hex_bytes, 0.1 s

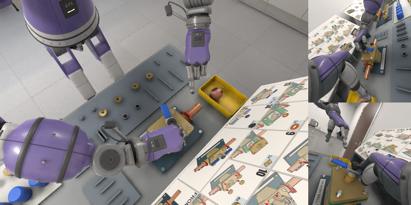R 59 513 170, 43 85 30, 85 -50 18, 0, tips 16 46 121, 24 51 124, 5 40 118, -11 44 55. L 110 459 341, 13 98 -15, 10 13 99, 72, tips 15 13 123, 15 -106 124, 6 -44 75, -10 -40 66. Base. Camera 605, -2 88 48, 100 2 0

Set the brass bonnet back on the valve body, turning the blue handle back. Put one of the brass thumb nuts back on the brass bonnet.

7F37EF7F37D97918C0FFF8008008008008008008008008008008008008008008008008008003F1800800800800800800800800800800800800800800800
